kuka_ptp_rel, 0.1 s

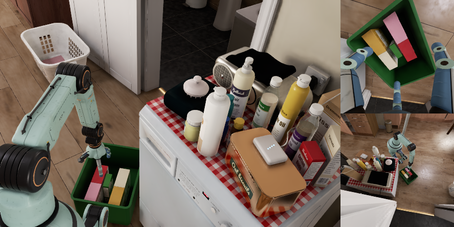R joints 4 67 94 5 6 -36, 424 -40 342, 0 -1 -100, 90 44 -1, 131, tips 0 -67 147, 75 43 145, -58 33 147. Torso joints 67. Camera -497 -405 1629, 72 2 -69, 10 -99 7

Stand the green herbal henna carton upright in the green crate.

END
